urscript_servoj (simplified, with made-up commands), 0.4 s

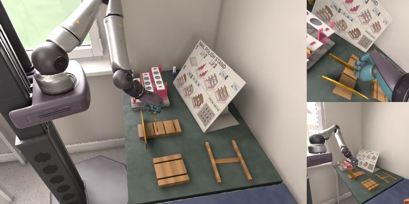R joints -33 66 -49 137 -28 -54 60, 401 -80 872, 1 0 -100, 97 -23 1, 1, tips 15 38 124, 24 54 125, 7 55 125, -10 41 60, -22 40 55. Torso joints 767. Base. Camera 156 -725 1544, 27 70 -67, 93 -38 -3
servoj([-0.5786, 1.1504, -0.8548, 2.3925, -0.4931, -0.9487, 1.0504])
rq_move(252)
set_thumb([0.015, 0.038, 0.124])
set_index([0.024, 0.054, 0.125])
set_middle([0.007, 0.055, 0.125])
set_ring([-0.010, 0.041, 0.060])
set_little([-0.022, 0.040, 0.055])
set_torso([0.767])
set_base([0.000, 0.000, 0.0000])

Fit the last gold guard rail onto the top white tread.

servoj([-0.9609, 0.8510, -0.8975, 2.3914, -0.4604, -0.5049, 1.1710])
rq_move(255)
set_thumb([0.016, 0.042, 0.123])
set_index([0.023, 0.052, 0.125])
set_middle([0.006, 0.053, 0.125])
set_ring([-0.010, 0.040, 0.061])
set_little([-0.021, 0.040, 0.055])
set_base([0.000, 0.000, -0.0002])
